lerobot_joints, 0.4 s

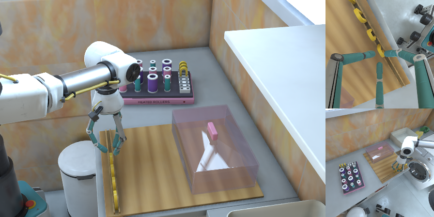R joints 92 121 -102 125 -97 80 99, 203 -493 904, 0 0 -100, 8 100 0, 24, tips 0 -18 200, 16 9 200, -16 9 199. Torso joints 381. Base. Camera -328 -1226 1678, 58 57 -58, 71 -71 0
{"j1.pos": 91.5, "j2.pos": 120.5, "j3.pos": -102.1, "j4.pos": 124.6, "j5.pos": -97.3, "j6.pos": 80.4, "j7.pos": 99.4, "grip.pos": 14, "thumb_x.pos": 0.0, "thumb_y.pos": -18.3, "thumb_z.pos": 199.7, "index_x.pos": 16.1, "index_y.pos": 9.1, "index_z.pos": 199.7, "middle_x.pos": -15.7, "middle_y.pos": 8.7, "middle_z.pos": 199.4, "t1.pos": 381.1, "forward.pos": 0.0, "left.pos": 0.0, "turn_left.pos": 0.0}

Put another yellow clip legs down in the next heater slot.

{"j1.pos": 90.6, "j2.pos": 119.2, "j3.pos": -105.5, "j4.pos": 123.7, "j5.pos": -99.2, "j6.pos": 76.5, "j7.pos": 100.2, "grip.pos": 13, "thumb_x.pos": 0.0, "thumb_y.pos": -18.2, "thumb_z.pos": 199.6, "index_x.pos": 16.2, "index_y.pos": 9.8, "index_z.pos": 199.7, "middle_x.pos": -15.6, "middle_y.pos": 8.2, "middle_z.pos": 199.4, "t1.pos": 381.1, "forward.pos": 0.1, "left.pos": 0.0, "turn_left.pos": 0.0}
